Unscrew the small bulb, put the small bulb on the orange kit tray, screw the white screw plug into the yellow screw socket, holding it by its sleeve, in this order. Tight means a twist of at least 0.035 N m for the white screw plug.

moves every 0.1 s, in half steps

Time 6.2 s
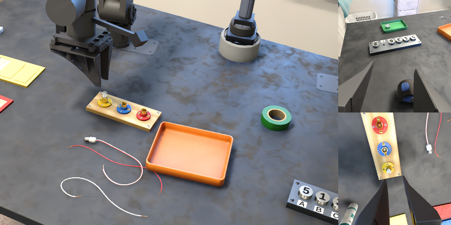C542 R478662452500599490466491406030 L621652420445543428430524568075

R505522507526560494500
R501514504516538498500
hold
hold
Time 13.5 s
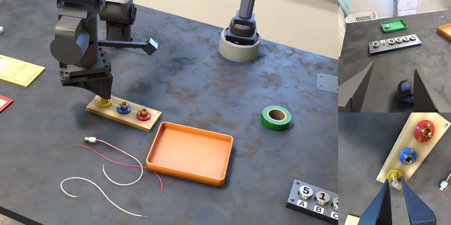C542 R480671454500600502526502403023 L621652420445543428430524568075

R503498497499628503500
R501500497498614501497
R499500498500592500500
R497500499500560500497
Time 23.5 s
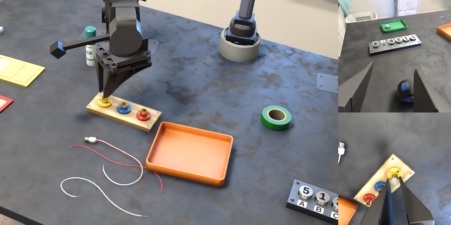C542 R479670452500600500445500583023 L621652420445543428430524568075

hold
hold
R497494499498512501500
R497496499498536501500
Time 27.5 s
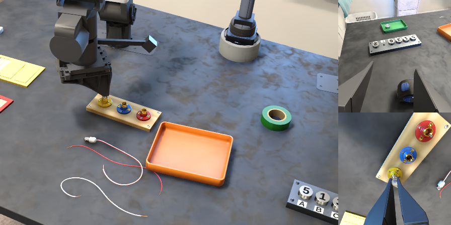C542 R479670454499600501541502409010 L621652420445543428430524568075

R496498501501372497500
R496496500502372499500
R496496500502372499500
R497496499502372499500
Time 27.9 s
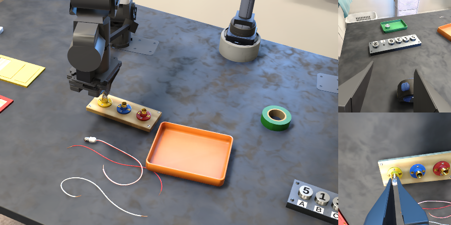C542 R478670454499600501599501484010 L621652420445543428430524568075

R497496497502372499500
R496496500502372499500
R496496500503374501500
R496494500501374502500
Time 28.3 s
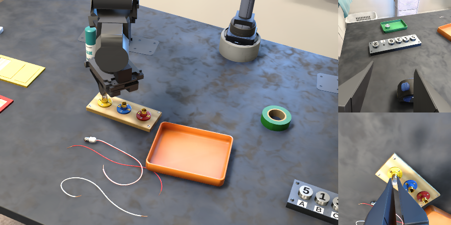C542 R478670453499600500582500557010 L621652420445543428430524568075

R497494499503374501500
R497494499501372502500
R499494498500372500500
R499494498500372500500
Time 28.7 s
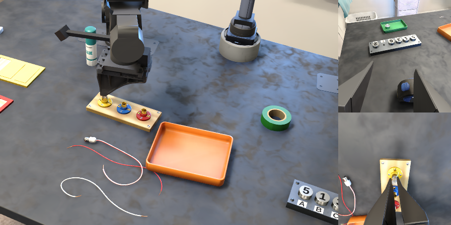C542 R479670452501600501498499600010 L621652420445543428430524568075

R499494498498384501500
R499494498499410503500
R500492500499440503500
R500492500498470501500
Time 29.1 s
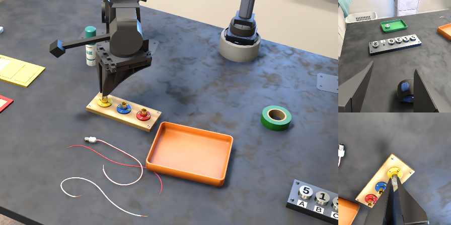C542 R479670452500600501446499584010 L621652420445543428430524568075

hold
hold
R497492499498500501513
hold
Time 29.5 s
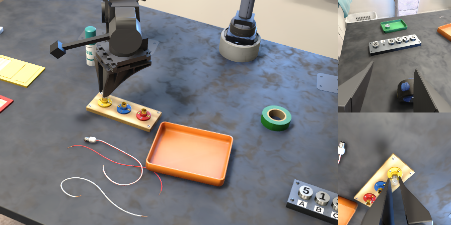C542 R479670452500600501444499583023 L621652420445543428430524568075

hold
hold
R498494501498504501500
R498496501498524501500
R496496500498552501500
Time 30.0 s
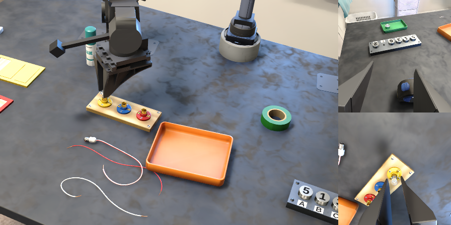C542 R479670452500600501449500586023 L621652420445543428430524568075

R496498500499584503500
R496500500499610503500
R498502501499624503500
R500500500498626501500
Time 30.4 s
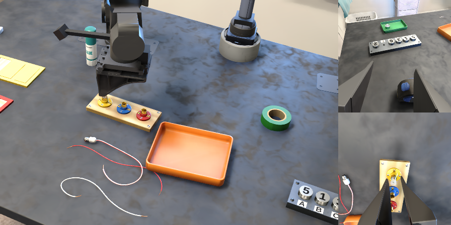C542 R478669453499600500505500600023 L621652420445543428430524568075

R500500500498626501500
R498500501499626503500
R499500503499626503500
R501500502499630503500
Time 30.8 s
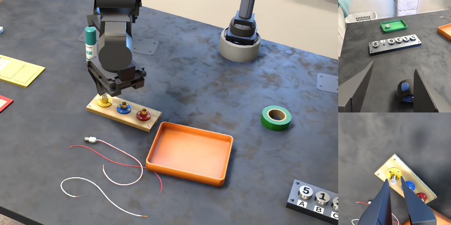C542 R478669454499600501585501552023 L621652420445543428430524568075

R501500502498628501500
R503500501500628500500
R501500504501626502500
R503500501501626502500
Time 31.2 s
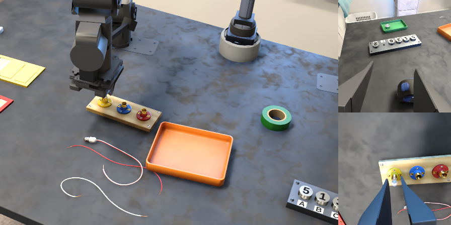C542 R479669454499600501595501467023 L621652420445543428430524568075

R505500502500626500500
R503500503500626500500
R504498500501628502500
R504498499501628502500
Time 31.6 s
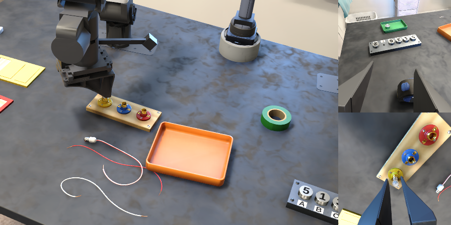C542 R479670454499600502537502407023 L621652420445543428430524568075

R505498496498630501500
R501500497498624501497
R501500497500602500500
R499500498500578500497
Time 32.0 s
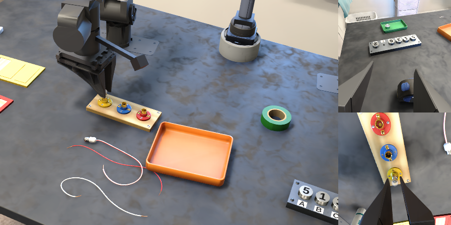C542 R480670453500600502457502410020 L621652420445543428430524568075

R500500500500544500500
R503500501500518500497
hold
R503500501499504498497
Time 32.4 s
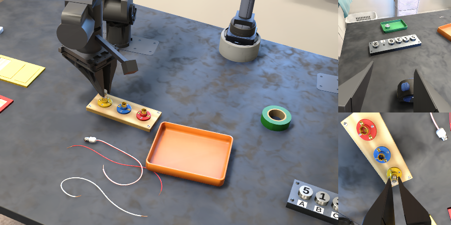C542 R480670453500600502441501419014 L621652420445543428430524568075

hold
R502500499500502500497
hold
R500498500500500500500
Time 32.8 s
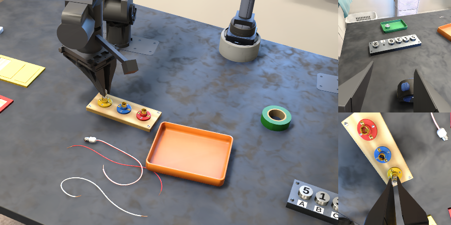C542 R480670453500600502442502419010 L621652420445543428430524568075

R500498500500480500500
R503500501499452498500
R503498501499416498500
R500498504501388497500
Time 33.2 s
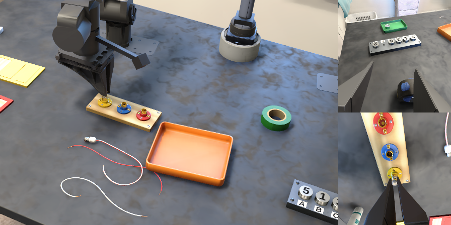C542 R480670454499600501477501403010 L621652420445543428430524568075

R500498504501376497500
R500498504501372497500
R497498503501374497500
R496498501501372497500
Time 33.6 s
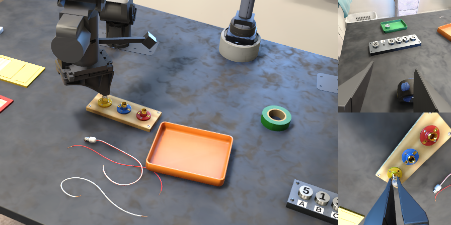C542 R479670454499600501560501420010 L621652420445543428430524568075

R496498501502372499500
R496496500502372499500
R496496500502370499500
R495496498502370499500
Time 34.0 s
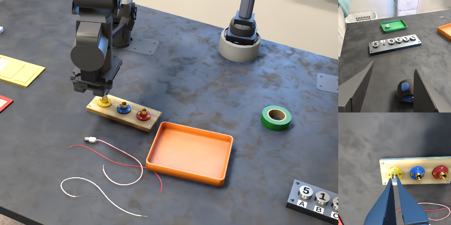C542 R478669454499600500600501495010 L621652420445543428430524568075

R497496497502370499500
R497496499502374499500
R497494499503374501500
R497494499501372502500
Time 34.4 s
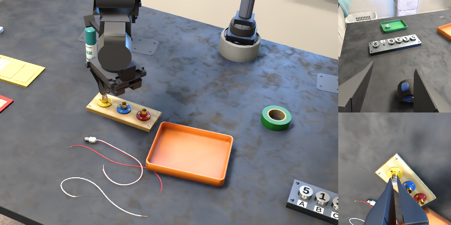C542 R478669453499600501568500573010 L621652420445543428430524568075

R499494498500372500500
R499494498500374500500
R499494498501370502500
R499492498501374502500
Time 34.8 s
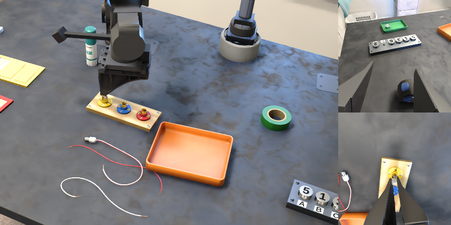C542 R478669452500600500487500599010 L621652420445543428430524568075

R500492500500398500500
R501492497498422501500
R499492498498456501500
hold
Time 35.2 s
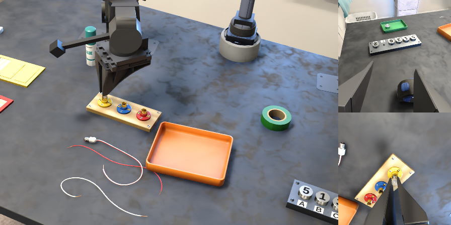C542 R479669452500600501445499584010 L621652420445543428430524568075

R499492498498496501500
hold
R496492500498500501513
hold
hold
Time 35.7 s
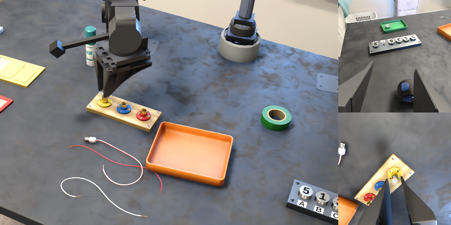C542 R479669452500600501445499583023 L621652420445543428430524568075

hold
R499492498498502501500
R497494499498524501500
R496498500498550501500
R494500502499584503500
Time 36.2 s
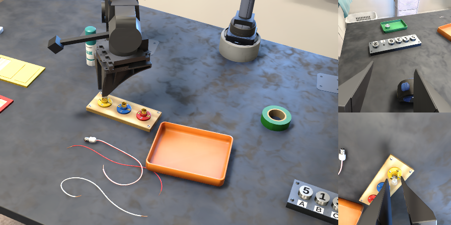C542 R478669452502600503457498590023 L621652420445543428430524568075

R496502501499608503500
R498500501499624503500
R501500502498626501500
R501500502498628501500
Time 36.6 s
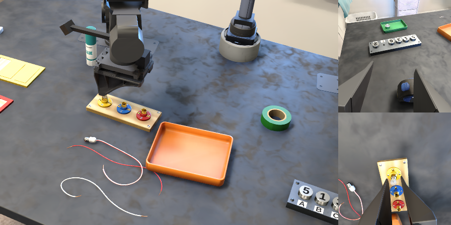C542 R478669453499600500537500593023 L621652420445543428430524568075

R499500503499626503500
R498500501499628503500
R500500500499626503500
R501500502500628500500
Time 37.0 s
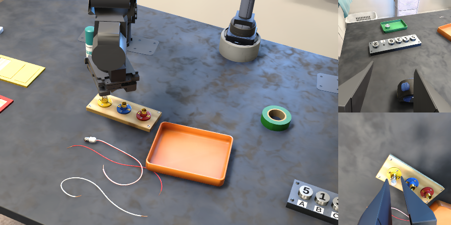C542 R478669454499600501595501532023 L621652420445543428430524568075

R501500502500626500500
R501500502501628502500
R504500500501626502500
R505500502501626502500
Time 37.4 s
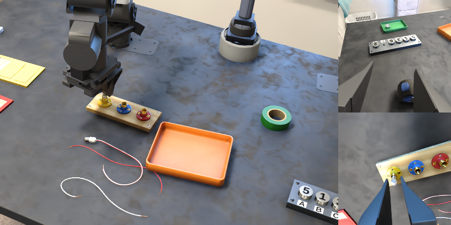C542 R479669454499600501590501457023 L621652420445543428430524568075

R504500505501626502500
R503498503500628500500
R503498501501630502500
R502500499501630502500
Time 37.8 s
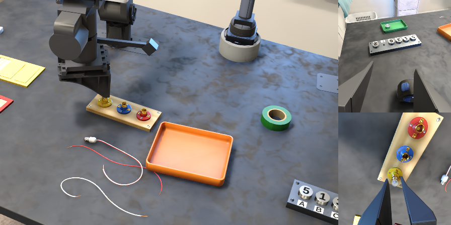C542 R480669454500600502515502401023 L621652420445543428430524568075

R504500499499624503497
R500500500498602501500
R497500499500576500497
R500500500500542500500
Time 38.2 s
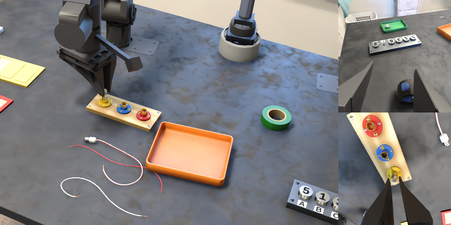C542 R480669453500600502447501415017 L621652420445543428430524568075

R503500501500518500497
hold
R500500500500504500497
hold
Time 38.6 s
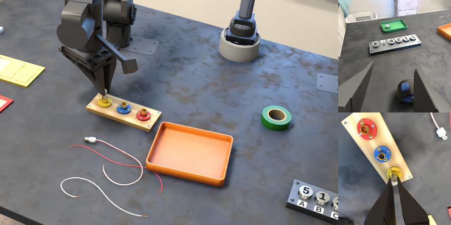C542 R480669453500600502441501419011 L621652420445543428430524568075

R502498499499502498497
hold
R502500499500498500500
R502500499500478500500
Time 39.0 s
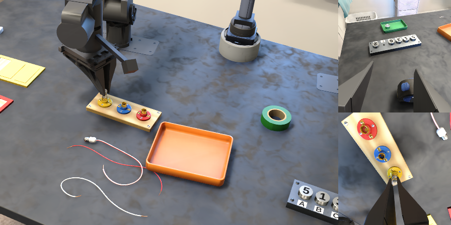C542 R480669453500600502443501418010 L621652420445543428430524568075

R501500502499452498500
R503498503501416497500
R501498504501388497500
R501498504501376497500
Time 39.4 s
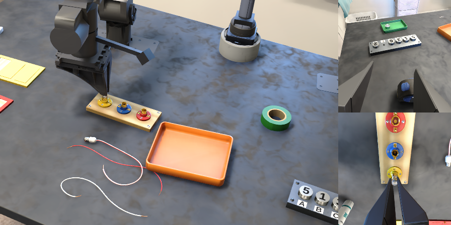C542 R479669454499600501500501400010 L621652420445543428430524568075

R500496504501372497500
R498496505503374497500
R497496503503372497500
R496496501501370497500
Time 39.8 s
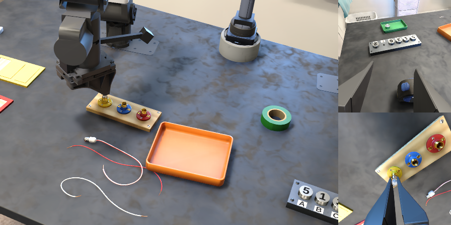C542 R479669454499600501568502427010 L621652420445543428430524568075

R496494500501370497500
R496494501502372499500
R496494500503374501500
R496492500502372499500
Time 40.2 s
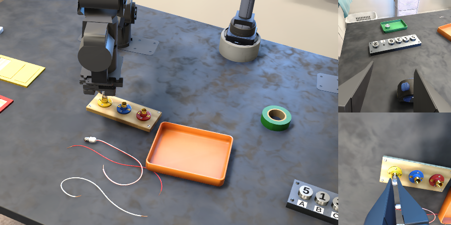C542 R478669453499600500599501517010 L621652420445543428430524568075

R497492499502374499500
R497492499501372502500
R497492499501372502500
R497490499501372502500
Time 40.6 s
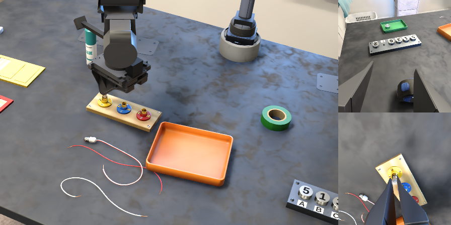C542 R478669452500600500550500586010 L621652420445543428430524568075

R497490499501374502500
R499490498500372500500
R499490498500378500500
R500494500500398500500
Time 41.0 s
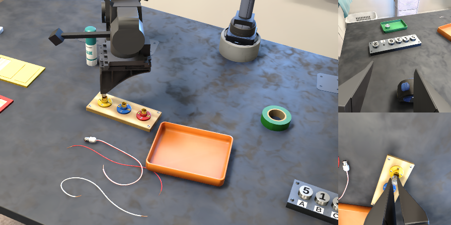C542 R478668452500600500478500598010 L621652420445543428430524568075

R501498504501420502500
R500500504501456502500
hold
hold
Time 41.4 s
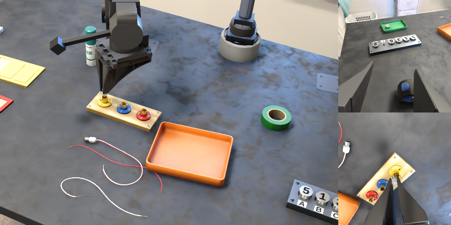C542 R479668451500600500444500583010 L621652420445543428430524568075

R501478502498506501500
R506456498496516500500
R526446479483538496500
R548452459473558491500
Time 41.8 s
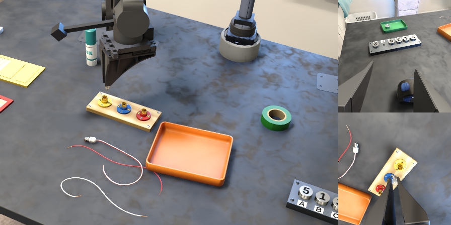C542 R482660449501600493459507591011 L621652420445543428430524568075

R569468447471570486500
R578484437470574479500
R585496432471574475500
R587500431470574469500
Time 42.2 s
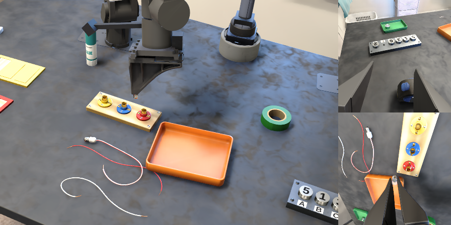C542 R498658437506596471510528595010 L621652420445543428430524567075

R588498429473570464500
R586498429475568458500
R581504433479564452500
R575514440480562450500
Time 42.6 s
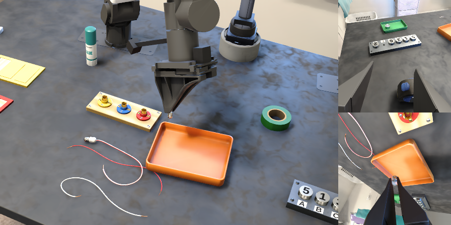C542 R514658425516586452559531574010 L621652420445543428430524568075

R564532449483560446500
R552548458487554445500
R535554475492542452500
R523546487495528465500
